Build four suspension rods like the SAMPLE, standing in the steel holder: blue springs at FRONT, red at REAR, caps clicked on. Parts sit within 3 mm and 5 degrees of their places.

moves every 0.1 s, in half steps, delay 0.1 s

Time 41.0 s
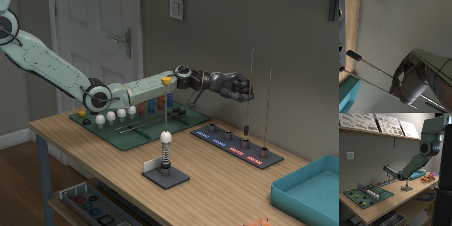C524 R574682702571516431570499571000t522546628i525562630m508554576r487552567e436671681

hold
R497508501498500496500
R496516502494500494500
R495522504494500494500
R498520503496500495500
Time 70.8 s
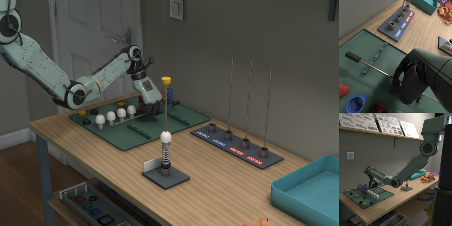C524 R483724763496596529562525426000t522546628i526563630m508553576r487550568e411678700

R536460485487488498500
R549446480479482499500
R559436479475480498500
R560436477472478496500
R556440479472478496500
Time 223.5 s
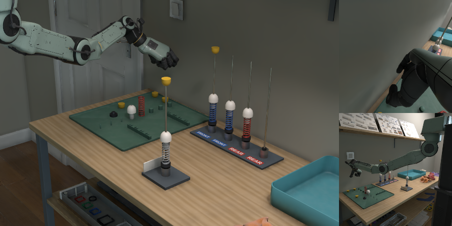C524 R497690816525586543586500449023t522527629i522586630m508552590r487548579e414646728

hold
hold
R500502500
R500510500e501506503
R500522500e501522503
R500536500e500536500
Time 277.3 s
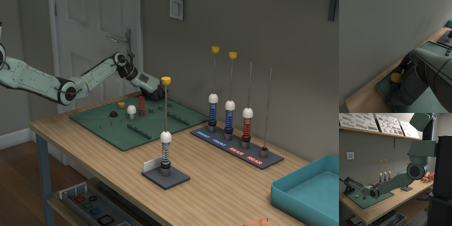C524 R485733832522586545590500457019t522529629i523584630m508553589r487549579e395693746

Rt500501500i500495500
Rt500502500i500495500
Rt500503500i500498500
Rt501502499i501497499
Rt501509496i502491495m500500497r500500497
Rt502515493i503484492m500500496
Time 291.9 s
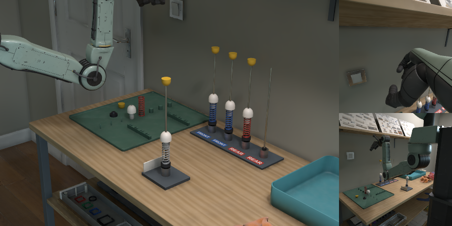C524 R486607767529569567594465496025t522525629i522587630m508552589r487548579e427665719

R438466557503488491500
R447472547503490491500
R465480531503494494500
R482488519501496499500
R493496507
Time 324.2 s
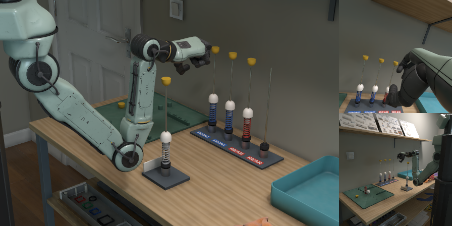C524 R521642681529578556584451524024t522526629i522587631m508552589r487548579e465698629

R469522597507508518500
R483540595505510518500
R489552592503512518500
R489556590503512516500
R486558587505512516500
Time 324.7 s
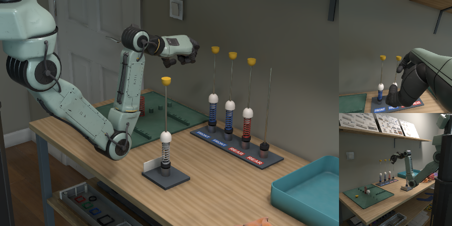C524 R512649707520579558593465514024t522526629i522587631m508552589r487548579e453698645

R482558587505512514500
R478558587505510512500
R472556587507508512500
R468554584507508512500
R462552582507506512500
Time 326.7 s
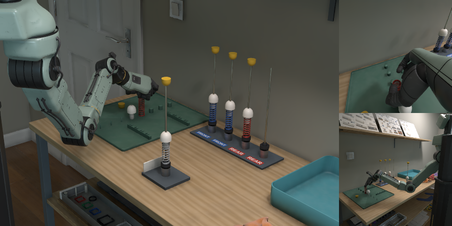C524 R472710781501579562600500499024t522526629i522587631m508552589r487548579e423697663

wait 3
R502500498
hold
hold
R500502500
R500508500
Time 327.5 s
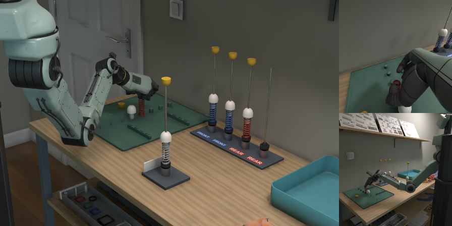C524 R472710780500579562600500499024t522526629i522587631m508552589r487548579e423697663

R500516500
R500526500
R498532500
R498528500
R500518500
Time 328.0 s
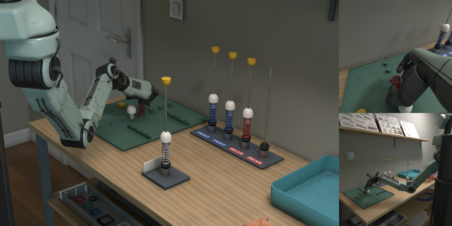C524 R472716780500579562600500499024t522526629i522587631m508552589r487548579e422698662

R500508500
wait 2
Rt500501500i500498500
Rt500505500i501495500
Ri501495500
Ri501495500
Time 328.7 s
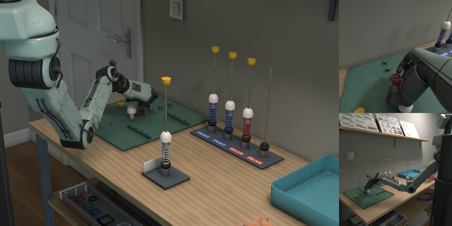C524 R472718781500579562600500499021t522528629i523584631m508552589r487548579e422698661

Rt500502500i500495500
Rt500502500i500495500
Rt500502500i500495500
Rt500503500i501495500
Rt500500499i500499499
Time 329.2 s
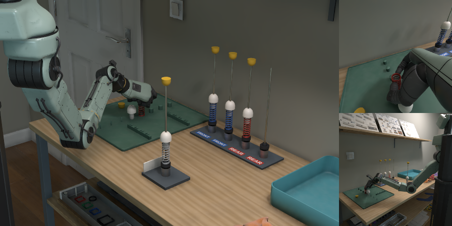C524 R472718781500579562600500499013t522532629i523577631m508552589r487548579e422698661

Rt500502498i500497498m500500498r500500499
Rt501505498i501495497m500500496r500500496
Rt500506498i501494497
R500498498t500507498i501492497m500500496r500500496
R500486498m500500496r500500497
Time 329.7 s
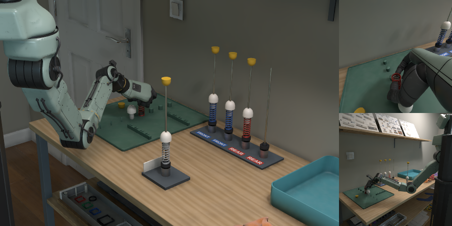C524 R472718781500579562600500499010t523534628i524576630m508552586r487548576e422698661

R502470498m500500496r500500497
R504444496m500500496r500501497
R509424488
R524418469504500500500m500500496r500501497
R541424450506500500500
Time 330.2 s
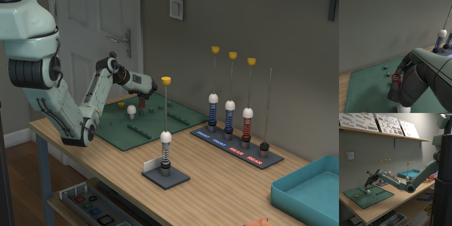C524 R473706779501578562600500499010t522535628i523576631m508552580r487549571e423697663

R551432437506498500500m500501497r500501498
R556438431506498500500
R556440429508500498500t501505498m500501499r500502499
R556442429508498498500
R556442429506496496500
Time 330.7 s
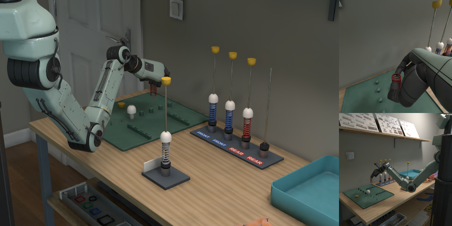C524 R485689765500575567600500500010t522535628i523576631m508553576r487550569e431700657

R554438429504494496500
R546436426504492494500
R538432428504488492500
R513426433507482490500
R487420439511476489500
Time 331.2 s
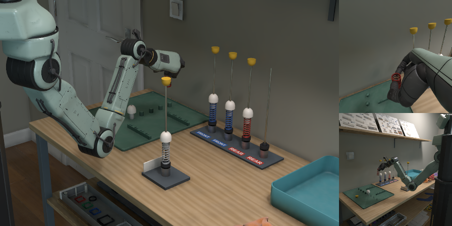C524 R500669743499570571600494507010t523535628i523576631m508554576r487552568e441700651

R463422448513470489500
R442428457513468489500
R432436462511468489500
R428442460511466487500
R434450451509468484500
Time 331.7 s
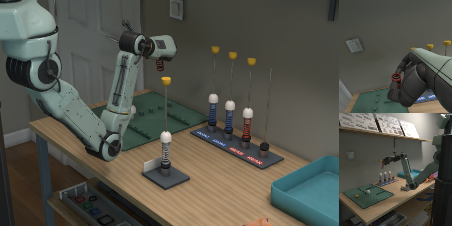C524 R489649729487563577593481532010t523535628i523576631m508554576r487552568e447700646

R451458439505472484500
R485470437501480484500
R521482437497490486500
R553492437493498490500
R573496436488504491500
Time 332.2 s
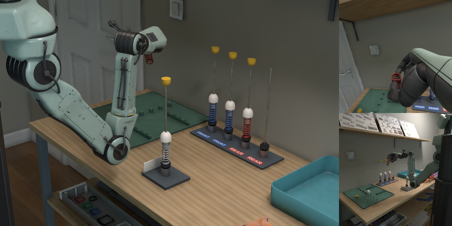C524 R480639714481562576581466548010t523535628i523576631m508554576r487552568e455700640

R585500438488508493500
R589500442490512493500
R591500447490512495500
R591500447488512497500
R591500447488512497500
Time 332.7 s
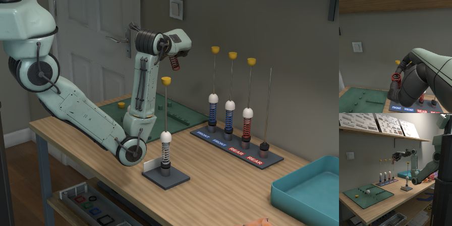C524 R505638696492571570581465546010t523535628i523576631m508554576r487552568e469695630

R591496447490512497500
R591494449492512500500
R591494449492512502500
R593490451492510502500
R595488453492508502500
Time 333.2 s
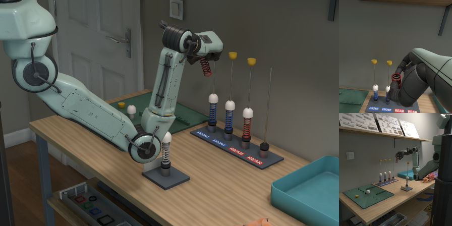C524 R531638681499577563586469540010t523535628i523576631m508554576r487552568e481687621

R596484459492508504500
R600480465494506506500
R599474479496502508500
R599472491497502510500
R590476507499502512500
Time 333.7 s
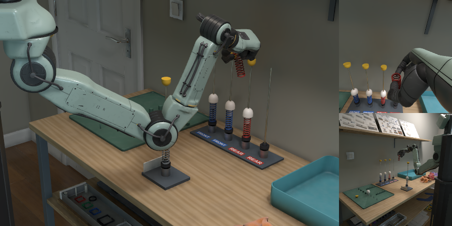C524 R558633671496581558589477539010t523535628i523576631m508554576r487552568e494671615

R579482516499502512500
R571486522499504514500
R563490527501504514500
R557492529501504514500
R553494529501504514500
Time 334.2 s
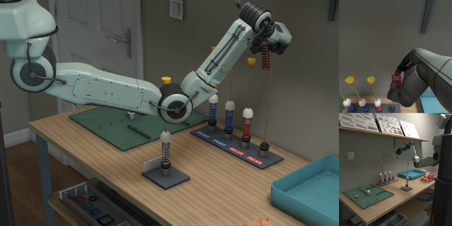C524 R580629675484580557592490539010t523535628i523576631m508554576r487552568e504650616

R541494524499504510500
R529496518500502506500
R513498511
R504498506
hold
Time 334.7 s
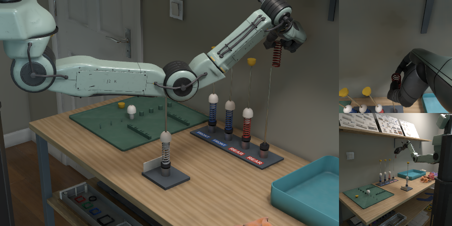C524 R589628680477579557592499538010t523535628i523576631m508554576r487552568e507635619

R500500502500502500500
hold
R498500504
R495502512
R491506520
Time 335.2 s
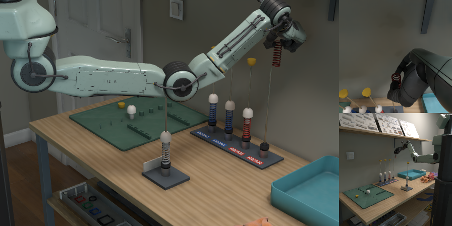C524 R589628681478579558593499537010t523535628i523576631m508554576r487552568e507636619

R489512527
R488520529
R493532520
R498542506
R500560498
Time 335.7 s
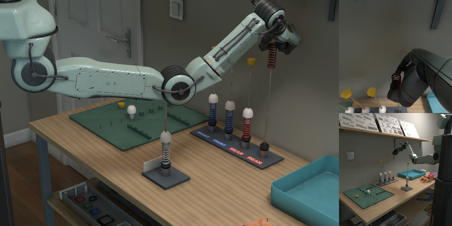C524 R587631687478579558593499537010t523535628i523576631m508554576r487552568e505641623

R500574498
R500588500
R500598500
R500600500t500505498i502491496r500500499
R500598500
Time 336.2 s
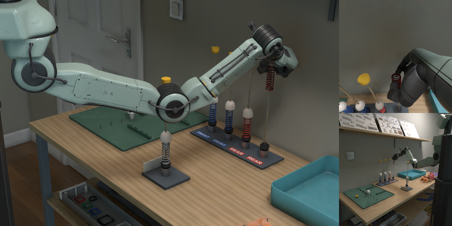C524 R587654687478579558593499537010t523535628i523576631m508554576r487552568e501655622

R500598500
R500600500
R500600500
R500598500
R500590498
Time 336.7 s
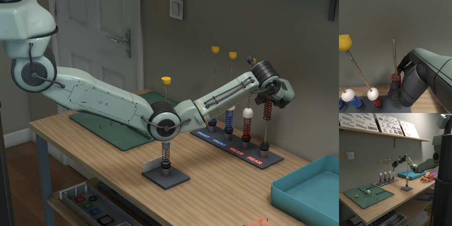C524 R587682687477579558593499537010t523535628i524576631m508554576r487552567e494669620

R498578498
R498556500
R498534500
R500512500
R500502500
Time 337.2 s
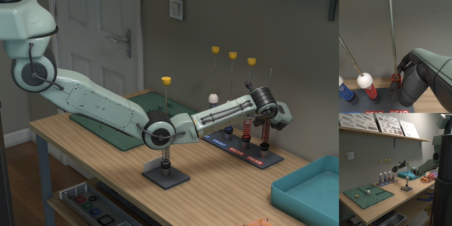C524 R587701687477579558593499537010t523535628i524576631m508554576r487552567e491675619

hold
hold
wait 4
R500504500
R502508498
R502512498
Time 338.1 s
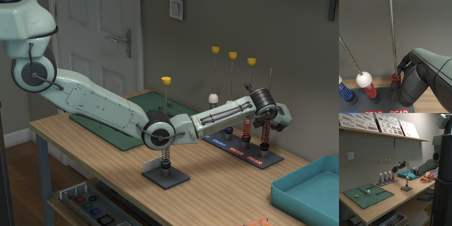C524 R587702687478579558593499537010t523535628i524576631m508554576r487552567e491675619

R500512500
R498512500
R498510500
hold
hold
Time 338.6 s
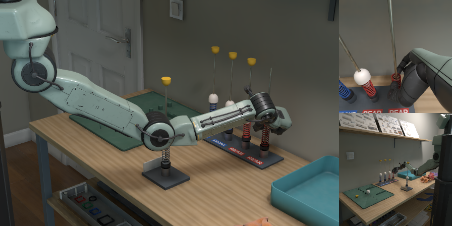C524 R587705687478579558593499537010t523535628i524576631m508554576r487552567e490676619

Rt500504499i501493497
Rt500501500i500498499
R500502500t500499500i500501500
hold
Rt500499500
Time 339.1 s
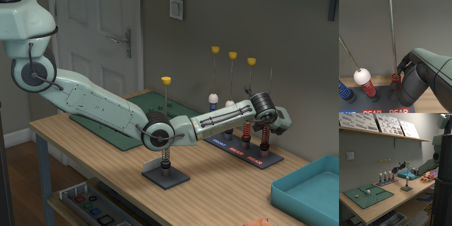C524 R587705687478579558593499537011t523534629i524577631m508554576r487552567e490676619

Rt500499500i500501500
R500500500t500496500i500503500
Rt500492501i499508499m500499504r500499504
Rt499492501i498509499m500499507r500499506
Rt499496500i498506500m500500507r500499506
Ri499502500m500500507r500499506
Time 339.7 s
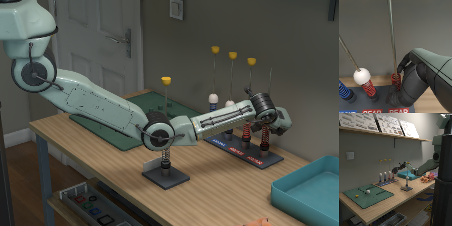C524 R587705687478579558593499537025t522525630i522586630m508553581r487550572e490676619

Rt500501499m500500507r500499506
Rr500498505
Rr500499503
hold
Rm500500501
hold
R500500498t500498500i500502500
R501500486t500497500i500503500
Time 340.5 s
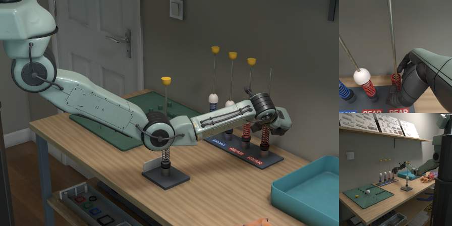C524 R587705687478579558593499537025t522526629i522587630m508553590r487548580e490676619

R502498470
R498490452500500498500
R491478441498498494500
R481454449497498488500
R470436466497498484500
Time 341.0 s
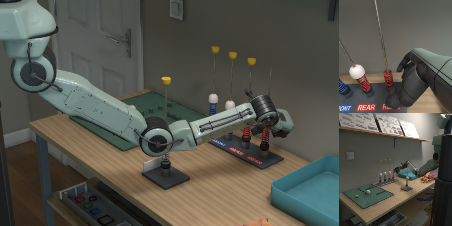C524 R587703677480579557593497537029t522523629i522590630m508553590r487548580e489679614

R463422474495496480500
R459412476495494478500
R453408476495496478500
R445410477495496478500
R433416487495498480500
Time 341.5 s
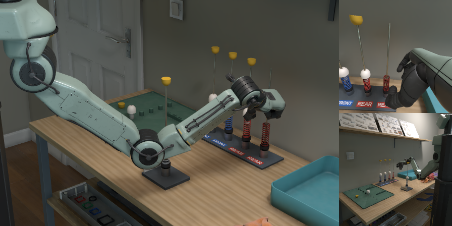C524 R577681668496584554590480539029t522523629i522590630m508553590r487548580e483687611

R422428496495500484500
R416436506497502486500
R409442515499502488500
R405446523501502490500
R404448529504502492500
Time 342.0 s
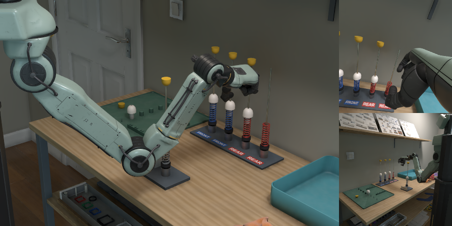C524 R556662667512585551586465538029t522523629i522590630m508553590r487548580e475694612

R406450533508502496500
R410452539510500499500
R412454546512500499500
R413456550514500501500
R417458556516500503500
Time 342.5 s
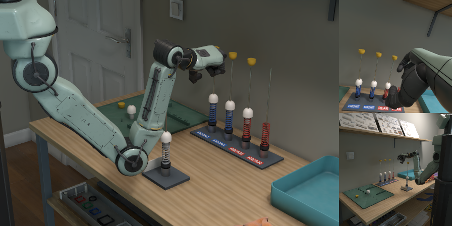C524 R531648676518580557585458532029t522523629i522590630m508553590r487548580e469697620

R421460562520500507500
R433470567519502511500
R452488570517508515500
R474514573511514519500
R492542574505518520500
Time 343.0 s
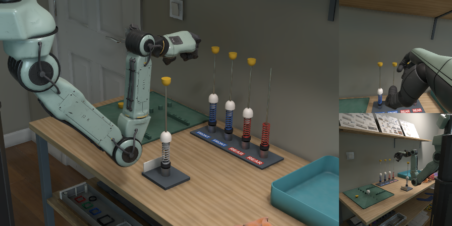C524 R511639693515571569589460522029t522523629i522590630m508553590r487548580e463697634

R500560576501520522500
R498570578499520522500
R490572580497516520500
R480568581497514518500
R472566581497512516500
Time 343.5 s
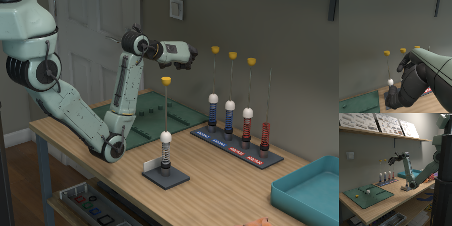C524 R508655714512573567598480505029t522523629i522590630m508553590r487548580e449700644

R466566578497508514500
R460564576497506512500
R454562576497506510500
R450562574496504508500
R448564569496502508500
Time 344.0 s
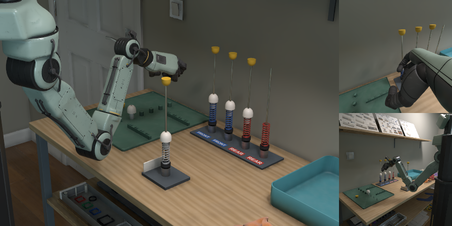C524 R498674736507576564600493498029t522523629i522590630m508553590r487548580e437702650

R449566565496502506500
R447570559494500504500
R443572555492498504500
R441572555492498504500
R443572555492498502500
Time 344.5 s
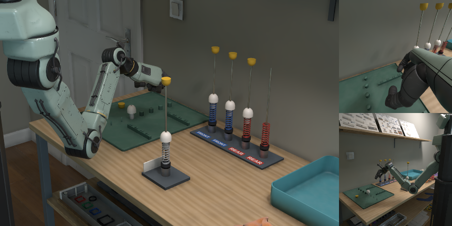C524 R482693754504581559600498497029t522523629i522590630m508553590r487548580e427703653

R443574553492498502500
R443570551492498502500
R448564547492498502500
R458552540494498502500
R473536527496500502500
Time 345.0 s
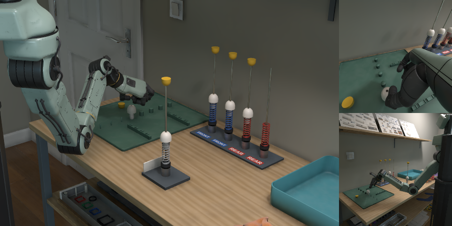C524 R468711767502585552600499498029t522523629i522590630m508553590r487548580e419701658

R485520513498500502500
R494506504
hold
R500498500
hold
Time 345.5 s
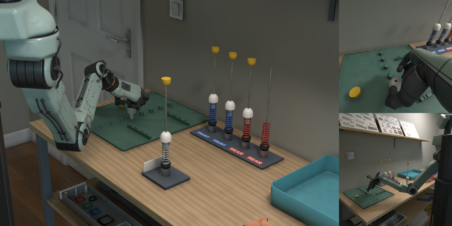C524 R462719772501587550600500499029t522523629i522590630m508553590r487548580e418700660

R500502500
R500510500
R500520500
R502528500
R502530500
R500524498
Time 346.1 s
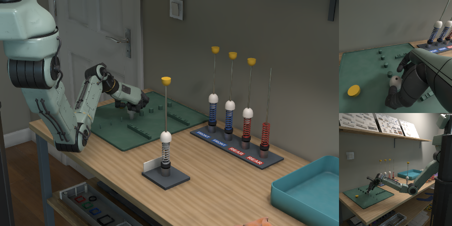C524 R462723772501587550600500499029t522523629i522590630m508553590r487548580e418701659

R500516498
hold
R500502500
hold
hold
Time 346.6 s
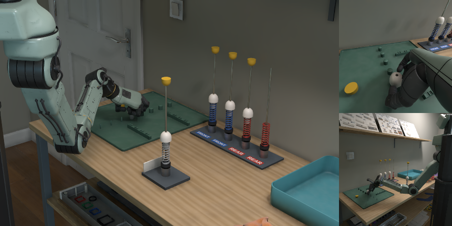C524 R462727772501587550600500499029t522523629i522590630m508553590r487548580e418701658

hold
Rt500503500i500497500
Rt500504500i500495500
Ri500495500
Rt500504500i501495500
Rt500504500i501495500
Ri501495500
